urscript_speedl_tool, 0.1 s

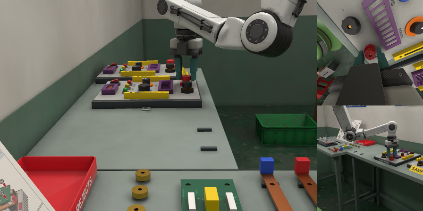R 84 253 1111, -1 100 0, -92 0 39, 39. Base. Camera 310, -1 30 95, 100 3 0

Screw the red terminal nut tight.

speedl(in_tool([0.000, 0.000, 0.000, 0.00, 0.00, 0.00]), a=5)
rq_move(184)
set_base([0.000, 0.000, 0.00])
